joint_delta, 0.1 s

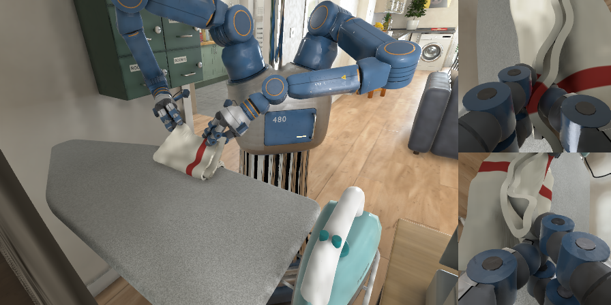R joints 56 49 -44 133 -95 -88 14, 186 -391 973, 82 29 -49, 57 -36 74, 0, tips 0 -1 113, 20 8 120, -18 0 116. L joints 15 101 54 113 -139 31 60, 299 -279 962, 1 -82 -57, -43 51 -74, 0, tips 0 9 117, 17 -8 119, -16 -10 120. Torso joints 308. Camera 958 -319 1254, -88 11 -46, 15 99 -4

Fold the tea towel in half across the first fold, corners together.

R477481489495495515547500t500510493i495486492m503494497 L483491509489527505507500t500483488i498512493m501514493
